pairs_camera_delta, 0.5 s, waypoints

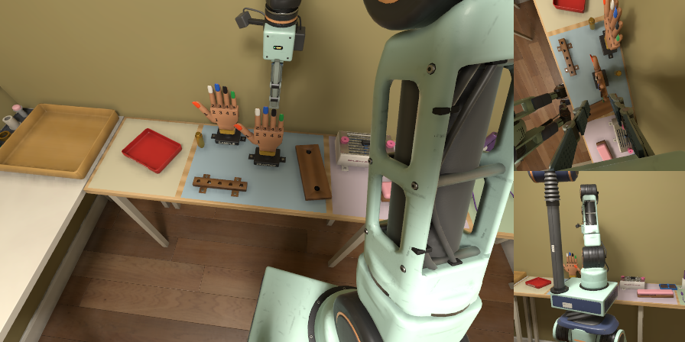R 47 -199 641, 0 54 84, 12 -84 54, 46. Base. Camera 729, 0 -55 -84

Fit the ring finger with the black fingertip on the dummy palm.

position x=-37 y=+80 z=-49 rotation rx=-0.1 ry=+0.0 rz=+0.0 grip=+75 | base forward=+0 left=+0 turn_left=+0.0
